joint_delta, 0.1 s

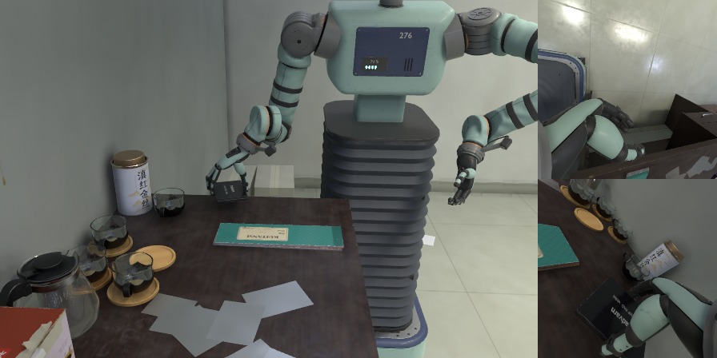R joints -8 12 10 131 24 -126 105, 303 -414 42, 1 -1 -100, 27 -96 2, 73, tips 12 -4 104, 18 80 105, 3 81 105. L joints 77 58 -128 137 -6 -73 -46, 361 141 78, 82 -57 -7, 6 -4 100, 31, tips 13 -18 105, 18 -61 106, 4 -61 106. Torso joints 240. Camera 1422 -229 551, -92 -7 -39, -7 100 0

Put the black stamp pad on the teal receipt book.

R503497503504502492498485t502529500i499480500m500493501 L500500500500500500500499t500500500
